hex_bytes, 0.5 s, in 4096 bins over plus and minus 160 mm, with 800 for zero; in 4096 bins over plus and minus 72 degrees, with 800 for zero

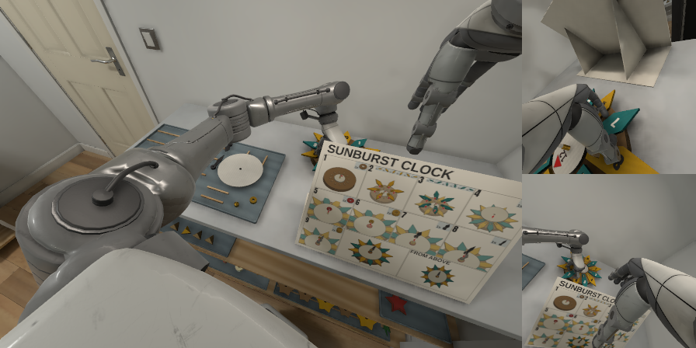R 226 156 244, 0 100 0, 57 0 82, 104, tips 9 -10 133, 25 112 135, 7 113 135, -11 113 131. L 241 514 515, -10 99 -5, -58 -2 82, 22, tips 15 -24 121, 17 -77 123, 7 -48 70, -11 -46 61. Base. Head 35 48. Camera 1398, 0 75 66, 100 0 0

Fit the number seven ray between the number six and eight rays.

7FE8048028008008000008008008008008008008008008008008008008218026FB800800800BD87FF7FE8017FC7F3807800807826800803823800800800800800
